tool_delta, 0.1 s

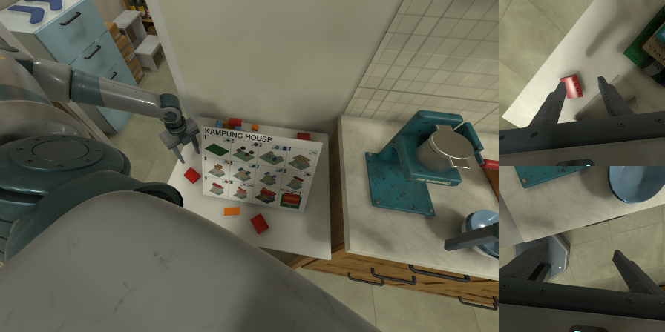R 516 488 52, 0 100 0, 83 0 -56, 128. L -250 702 486, 0 100 1, 76 0 65, 64. Base. Head 34 58. Camera 799, 0 85 53, 100 0 0

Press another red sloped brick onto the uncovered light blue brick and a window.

R500500500500500500500 L481466535501499487500 B500500500
